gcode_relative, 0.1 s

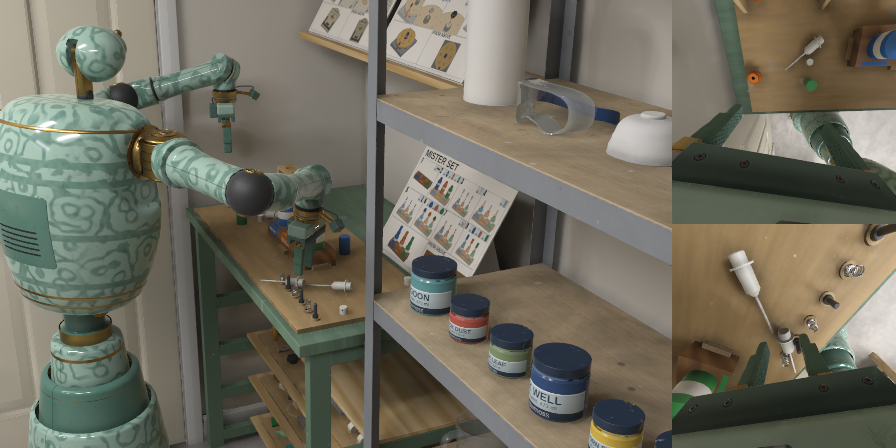R 254 -475 73, 0 12 -99, -99 -13 -1, 42. L 568 -8 232, 1 0 -100, -76 -64 0, 110. Base. Camera -1301 -1531 873, 80 49 -35, 53 -85 0

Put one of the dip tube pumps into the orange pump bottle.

T1 G91 G1 X0.2 Y-0.6 Z-1.6
